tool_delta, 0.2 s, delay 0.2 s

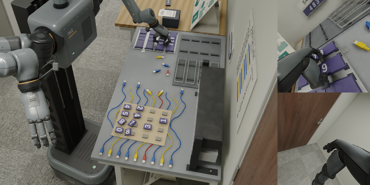R -299 814 614, -1 100 0, 31 0 -95, 96, tips 17 -13 122, 29 106 123, 6 107 125, -18 107 121. L 131 1285 1638, -8 100 4, -100 -8 3, 19, tips 17 -22 108, 26 -70 109, 6 -45 64, -13 -42 57. Base. Camera 1296, -1 73 68, 100 1 0

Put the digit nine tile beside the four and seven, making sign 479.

R500500500 L501501491500500500504t500502500i500497500m500500500r500501501 B500500500
